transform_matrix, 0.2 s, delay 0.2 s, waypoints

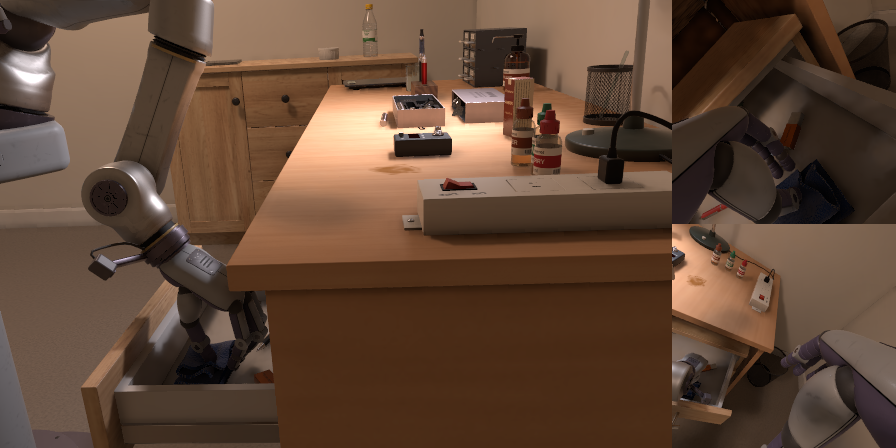R 468 112 964, -1 0 -100, 80 60 -1, 106, tips 16 -12 136, 28 115 137, 5 116 138, -18 116 134. L 472 334 534, -7 2 -100, -69 -72 3, 19, tips 17 -35 136, 24 -70 137, 5 -71 137, -13 -69 134. Camera 1140 126 942, -81 48 -32, 52 85 -5
right matrix: -0.604 0.797 -0.009 0.468 0.797 0.604 0.000 0.112 0.005 -0.007 -1.000 0.964; gripper: 0.106; thumb: 0.016 -0.012 0.136; index: 0.028 0.115 0.137; middle: 0.005 0.116 0.138; ring: -0.018 0.116 0.134
left matrix: 0.719 -0.692 -0.068 0.472 -0.692 -0.721 0.023 0.334 -0.065 0.030 -0.997 0.534; gripper: 0.019; thumb: 0.017 -0.035 0.136; index: 0.024 -0.070 0.137; middle: 0.005 -0.071 0.137; ring: -0.013 -0.069 0.134

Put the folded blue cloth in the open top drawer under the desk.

right matrix: -0.604 0.797 -0.009 0.469 0.797 0.604 0.000 0.113 0.006 -0.007 -1.000 0.964
left matrix: 0.717 -0.694 -0.068 0.469 -0.694 -0.720 0.019 0.330 -0.062 0.034 -0.997 0.535; gripper: 0.013; thumb: 0.017 -0.038 0.137; index: 0.024 -0.066 0.138; middle: 0.005 -0.067 0.138; ring: -0.013 -0.063 0.134
